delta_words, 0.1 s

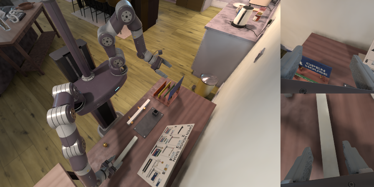R -189 1014 132, 44 67 59, 80 1 -60, 59. L 183 647 658, 82 50 -29, -39 10 -92, 94. Base. Camera 1071, -2 81 58, 100 2 0

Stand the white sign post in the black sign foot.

R right 3 down 17 away 3 tipaway 0 L right 0 B500500500
